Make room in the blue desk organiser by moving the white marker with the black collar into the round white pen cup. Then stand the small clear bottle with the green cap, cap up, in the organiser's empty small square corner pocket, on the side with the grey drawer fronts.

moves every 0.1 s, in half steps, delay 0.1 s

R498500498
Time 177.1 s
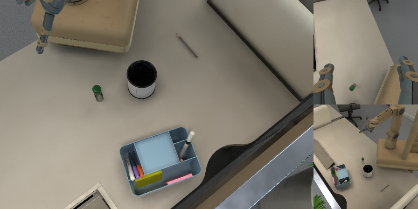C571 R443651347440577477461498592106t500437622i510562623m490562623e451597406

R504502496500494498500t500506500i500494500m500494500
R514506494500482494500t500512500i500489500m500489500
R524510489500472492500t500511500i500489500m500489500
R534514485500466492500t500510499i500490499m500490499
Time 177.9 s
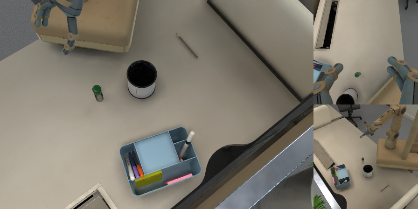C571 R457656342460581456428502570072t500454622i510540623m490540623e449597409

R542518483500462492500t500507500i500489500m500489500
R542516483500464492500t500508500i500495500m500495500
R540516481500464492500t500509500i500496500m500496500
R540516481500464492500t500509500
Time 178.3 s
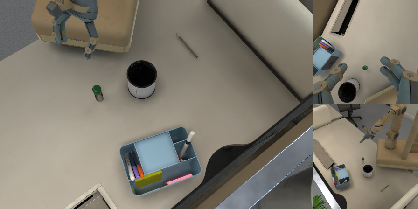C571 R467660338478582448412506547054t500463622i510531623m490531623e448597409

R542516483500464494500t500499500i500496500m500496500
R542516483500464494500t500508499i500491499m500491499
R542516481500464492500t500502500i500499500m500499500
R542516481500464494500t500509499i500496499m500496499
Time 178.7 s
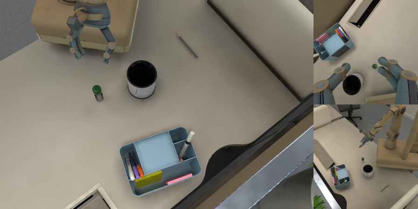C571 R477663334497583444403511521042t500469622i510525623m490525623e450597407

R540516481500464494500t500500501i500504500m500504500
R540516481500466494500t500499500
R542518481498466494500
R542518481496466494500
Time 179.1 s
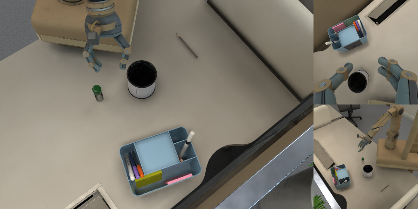C571 R487667330515582445401514494044t500470622i510528623m490528623e453597402

R542516481496468496500
R542516481496470496500
R542516483494472496500
R542516483492472498500
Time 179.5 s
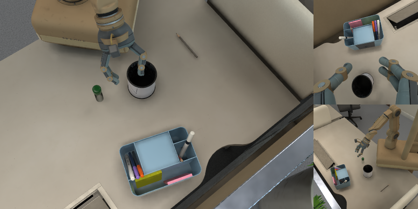C571 R498671326530579447406515469045t500469622i510529623m490529623e457598396

R544518483490474500500
R544518483488478500500
R544518483486480500500
R544516483484480502500
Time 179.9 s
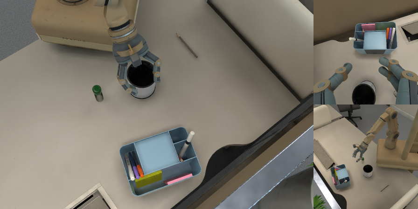C571 R508675322538575445413510452045t500469622i510529623m490529623e462600389

R544516483484482504500
R544518483484486506500
R544518483482488508500e535518477
R544520483484490510500
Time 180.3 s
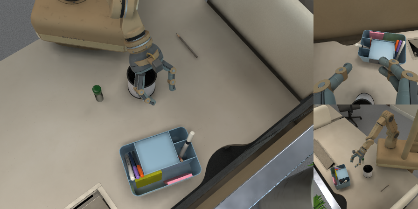C571 R518680318539570440418497443045t500469622i510529623m490529623e469603382

R542520483486488512500
R542518481488488512500
R542522481490488514500
R540522481490488514500
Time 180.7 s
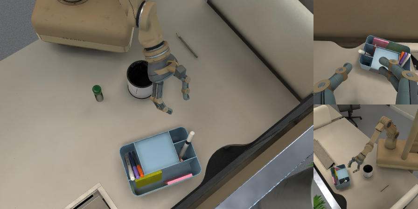C571 R527684314538569438424485437045t500469622i510529623m490529623e477610378

R539524479490488514500
R537526479492488514500
R533530479492488514500
R531532479492490516500
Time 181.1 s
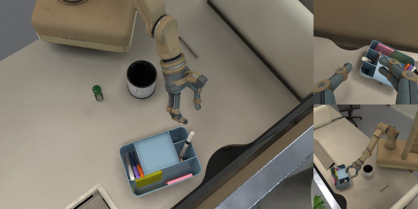C571 R535690310535569437432473432045t500469622i510529623m490529623e484618374

R526530481494494516500
R516524486496498514500
R506516492496500510500
hold
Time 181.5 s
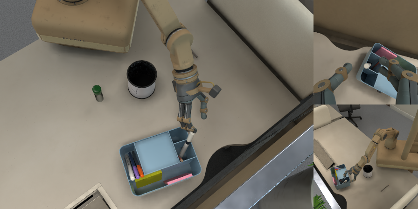C571 R539696306529571436437463432045t500469622i510529623m490529623e489626372

hold
hold
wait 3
R496500500
hold
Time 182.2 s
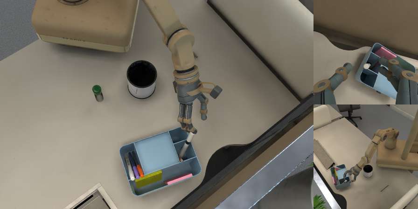C571 R539696306529571435437463432045t500469622i510529623m490529623e489626372

hold
R496502498
R494520494t500505500i500495500m500495500
R494538488
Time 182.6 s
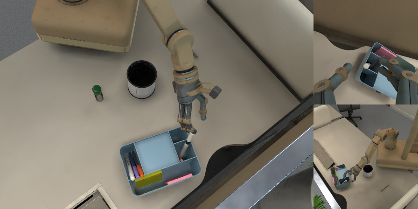C571 R539698306529571435437463432044t500470622i510529623m490529623e489627371

R494544484t500505500
R492544484t500505500i500495500m500495500
R490538486t500505500i500496500m500496500
R492528488t500501500i500500501m500500501
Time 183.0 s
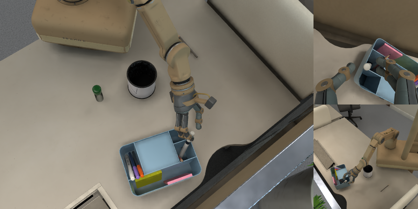C571 R538707302529571435437463432032t500476622i510523623m490523623e491633368

R494514492t500506498i500496499m500496499
Rt500502500i500498500m500498500
Rt500504499i500497499m500497499
Rt500508498i500494499m500494499
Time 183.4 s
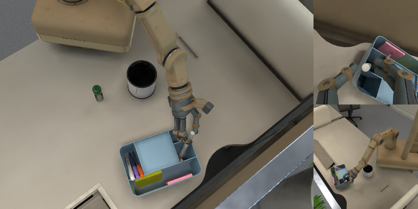C571 R537709301529571435437463432026t500480622i510520623m490520623e491635367

Rt500501500i500499500m500499500
Rt500499501i500500501m500500501
Rt500501502i500497501m500497501
hold
Rt500504500i500495500m500495500
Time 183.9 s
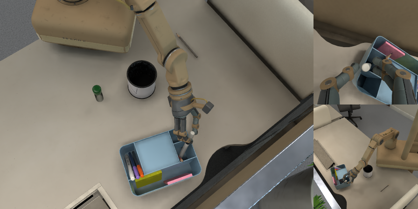C571 R537709301529571435437463432019t500483622i510517623m490517623e491635367

Rt500505500i500495500m500495500
Rt500505500i500495500m500495500
Rt500505500i500495500m500495500
Rt500505500i500495500m500495500
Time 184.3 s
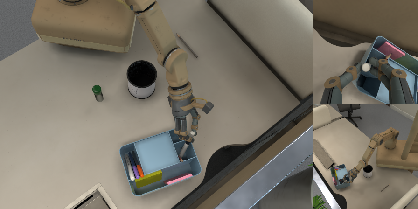C571 R537709301529571435437463432009t500488622i510511623m490512623e491635367

Rt500500499i500495500m500500499
Rt500502499i500499499m500498499
Rt500506497i500497498m500495498
Rt500510497i500496498m500492498
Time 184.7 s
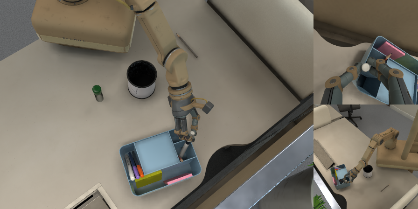C571 R537709301529571435437463432007t500488622i510509623m490512623e491635367

Rt500512495i500493497m500490497
R498496502
R502478510t500509496m500489496
R507458520
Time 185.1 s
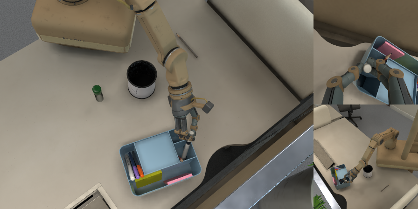C571 R538707302529571435437463432004t500491622i510508622m490512624e491633368

R511442528
R511432532
R511420532
R507414530502502498500
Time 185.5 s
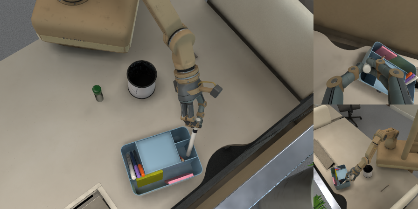C571 R541692309529570435437463432004t500491622i510508622m490511623e489623374

R489426542504512494500
R471446555506524492500
R459470559506532490500
R453490559506534488500
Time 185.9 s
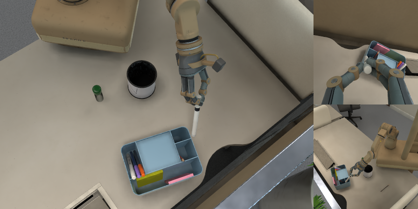C571 R536679320523571434425469441004t500491622i510508622m490510623e484612383

R451500559508534486500
R449502559508536488500
R449502557508536488500
R451500557508536488500
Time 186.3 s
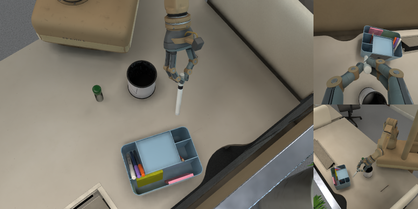C571 R526679334513573432410480461004t500491622i510508622m490510623e479606391

R451500557508536488500
R451500557508536488500
R451500557508536488500
R451500557508536488500
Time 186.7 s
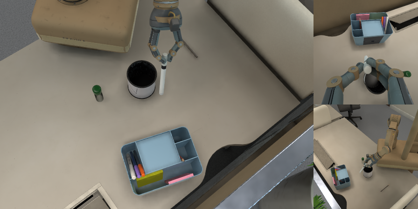C571 R515679347503575434401491486004t500491622i510508622m490510623e474602397

R453500553506534488500
R455500549506532490500
R465500539506524492500
R477502525504518494500
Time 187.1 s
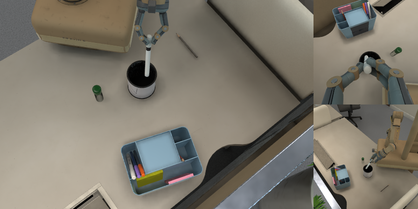C571 R506678359495578438400499507004t500491622i510508622m490510623e469600401

R488502510
hold
hold
hold
hold
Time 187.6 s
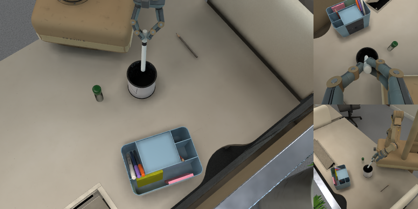C571 R505679360493579438401500511004t500491622i510508622m490510623e468600402

hold
Ri500496498
R498500496
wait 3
R496522492504500500500
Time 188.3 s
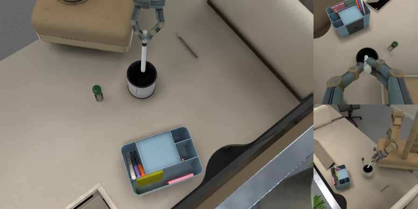C571 R505679360493579438401500511004t500491622i510508622m490510623e468600402

R496548486508500500500
R496566482510500500500
R495578478510500500500
R495578480510500500500
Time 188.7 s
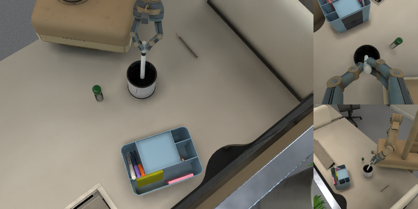C571 R505693356493582444401499512004t500491622i510508622m490510623e477604397

R496570484508500498500
R496552490
R496536494
R498518498
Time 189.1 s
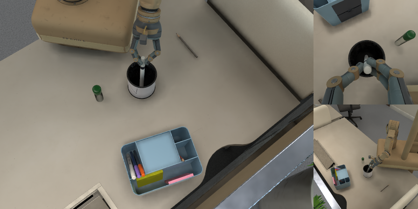C571 R504705354493584447401499512004t500491622i510508622m490510623e485610392

R498504498i500496499m500490495
hold
hold
Rt500505498i500497499m500493497
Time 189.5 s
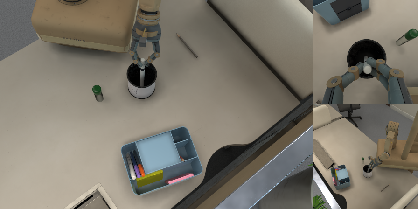C571 R504706354493584447401500512004t500491622i510508622m490510623e486610392

Rt500502499i500499499m500498499
Rt500499500i500501500m500501500
Rt500499500i500502500m500501500
Rt500498500i500502500m500501500
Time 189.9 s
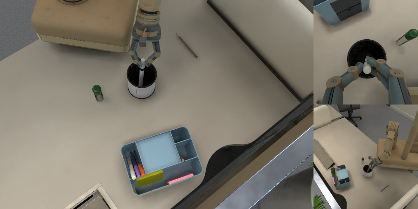C571 R504706354493584447401500512007t500489622i510510623m490512623e486610392

Rt500498500i500503500m500502500
Rt500494500i500506500m500505500
Rt500489500i500512500m500511500
Rt500484500i500516501m500515500
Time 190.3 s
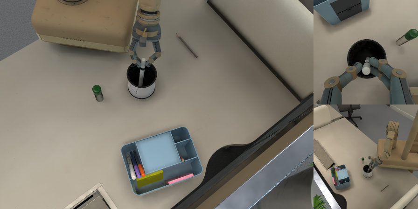C571 R504706354493584447401500512017t500484622i510515623m490517623e486610392

Rt500485500i500516501m500514500
hold
Ri500506500
hold
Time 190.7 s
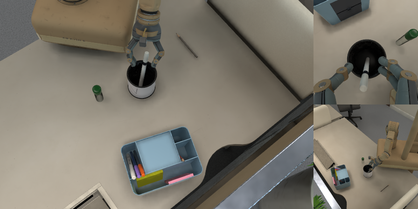C571 R504706354493584447401500512046t500469622i510530623m490530623e486610392

hold
R498498498
hold
R498496498
R498480500
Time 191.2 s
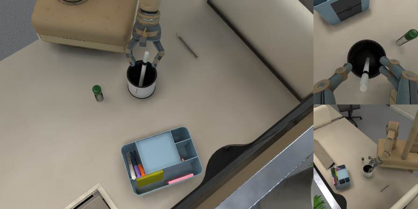C571 R504705354493584447401500512047t500469622i510531623m490530623e485610392

R494462498500502502500
R482454488500510502500
R468458481500520502500
R457478477500528504500
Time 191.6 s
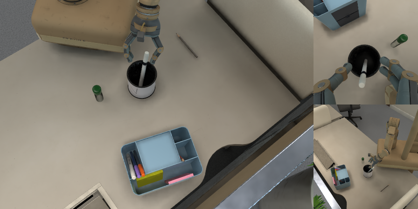C571 R499696351487584448402498522047t500469622i510531623m490530623e478605393

R453500477500530506500
R449514475500532506500
R447520471498532506500
R441526467498532506500
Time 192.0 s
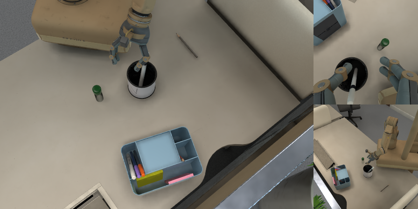C571 R490698347473583452409495542047t500469622i510531623m490530623e479606389

R435532468498530504500
R433534468500524504500
R437534470500518504500
R451528475498512502500
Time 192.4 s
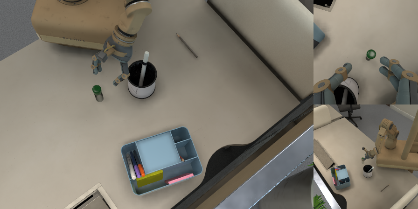C571 R475706340462582458419492559047t500469622i510531623m490530623e479611379

R470518485
R484508492
R494502498500500500500
hold
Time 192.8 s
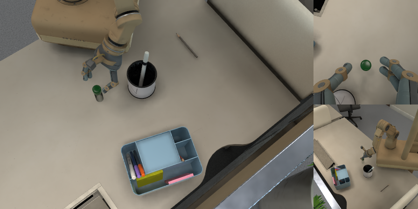C571 R471708338460582459421492561047t500469622i510531623m490530623e479612376

hold
R496516498t500503500i500497500m500497500
R496530496t500505500i500495500m500495500
R496536496i500495500m500495500
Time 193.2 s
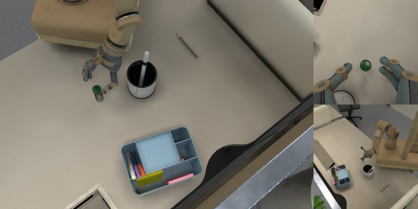C571 R471711338460582459421492560043t500471622i510529623m490528623e480615374

R496538498t500501500i500499500m500499500
R496532498t500505499i500496499m500496499
R498522498t500502500i500498500m500498500
R498512500t500505499i500496499m500496499
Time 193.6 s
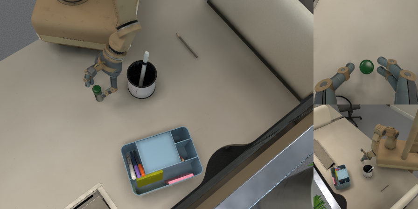C571 R471718337460582459421492561035t500475622i510525623m490525623e483620371

Rt500500501i500499500m500499500
hold
Rm500501500
Rt500503500i500498500m500498500
Rt500506499i500496500m500496500
Ri500496500
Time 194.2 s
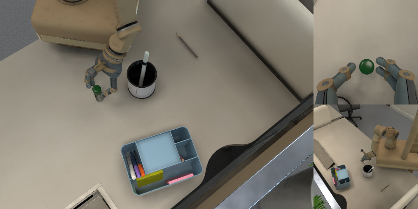C571 R471719338460582459421492560032t500477623i510523623m490523623e483621371

Rt500505500i500496500m500496500
Rt500504500i500496500m500496500
Rt500504500i500496500m500496500
Rt500505500i500496500m500496500
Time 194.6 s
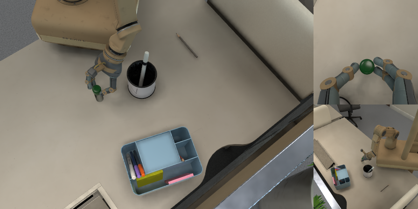C571 R471719338460582459421492560022t500482622i510519623m490519623e483621371

Rt500499500i500496500m500501500
Rt500503499i500499500m500498500
Rt500507497i500496498m500495498
R500498498t500509497i500495498m500494498
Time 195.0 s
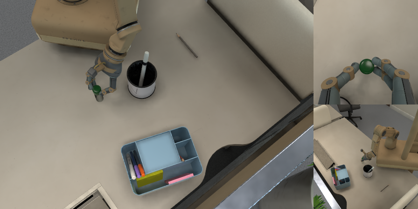C571 R471719338460582459421492560020t500483622i510517623m490518623e483621371

R510482492500498500500m500494498
R524464483500496500500
R543452475500484500500i500494498m500494498
R559448469500474500500t500508497
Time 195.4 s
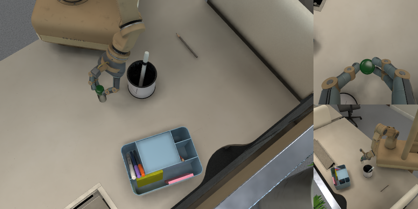C571 R479710333464582456416492553019t500484622i510517623m490518623e482616374

R563448464500468500500m500493498
R565452462500464500500t500510497i500493498m500492498
R567452460500464500500t500511496i500492498m500491498
R567452460500464498500
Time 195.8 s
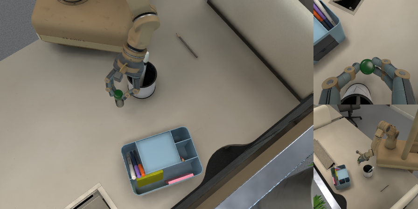C571 R492701326474582449406491533018t500485622i510517623m490518623e481613378

R565454462500464498500m500491497
R565458462500462500500
R567470460500462500500
R569480458498464498500
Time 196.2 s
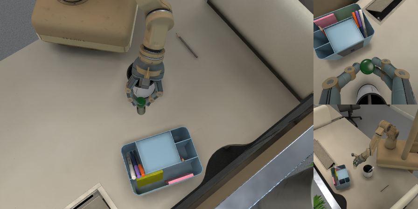C571 R507692317489582444401491506018t500485622i510517623m490517623e481613378

R571490458498464498500
R571500458500464500500
R567504460500464500500
R561504462500468498500
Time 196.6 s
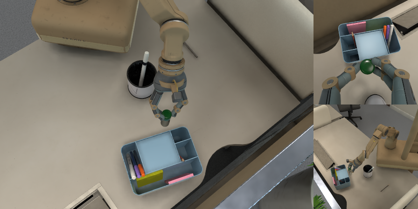C571 R524691309504582444403491479018t500485622i510517623m490517623e486620373

R547504471500476498500
R531504479498482498500
R514502490
hold
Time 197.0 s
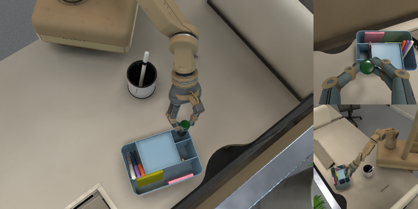C571 R532691304512582444406491466018t500485622i510517623m490517623e488626370

hold
hold
hold
R498520500
R496540500
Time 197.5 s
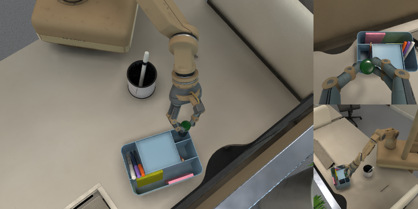C571 R532693304513582444406492467018t500485622i510517623m490517623e488627370

R496554500
R496560500
R498560500
R498552500
